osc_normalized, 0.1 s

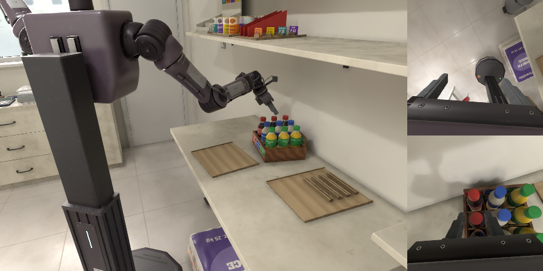R 589 -608 196, 20 -54 -82, -94 -35 0, 42. L 432 298 507, 0 0 -100, 0 -100 0, 110. Base. Camera -700 -607 647, 87 26 -42, 27 -96 -4

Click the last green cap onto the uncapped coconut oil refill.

[-0.001, 0.002, -0.006, 0.000, 0.000, 0.000, 0.24, 0.000, 0.000, 0.000, 0.000, 0.000, 0.000, -1.00, 0.000, 0.000, 0.000]
